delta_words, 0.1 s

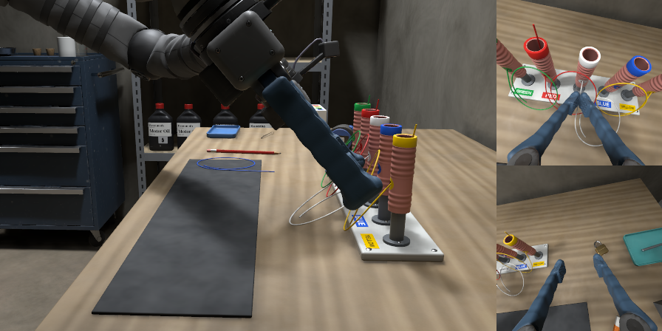R 90 120 415, 64 76 -3, -4 0 -100, 60. L 149 200 719, 64 77 -3, -4 0 -100, 0. Camera 270, 0 26 97, 100 0 0

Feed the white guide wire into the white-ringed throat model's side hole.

R right 0 open 1 L right 16 up 8 tipright 8
